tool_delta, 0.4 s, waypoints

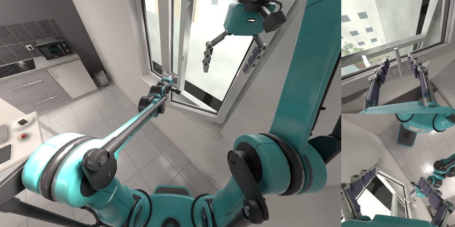R 177 197 342, 0 100 0, -100 0 5, 116. L 16 440 664, 30 31 90, -12 95 -29, 55. Camera 1975, 0 77 64, 100 0 0

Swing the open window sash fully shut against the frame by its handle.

R499500500 L501498562500500500481
